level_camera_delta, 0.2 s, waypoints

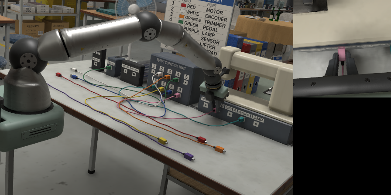R 369 511 1498, 31 88 37, 77 0 -64, 15. Base. Camera 1364, 4 32 95, 99 -14 0

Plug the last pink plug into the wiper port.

R499500499500500500485 B500500500
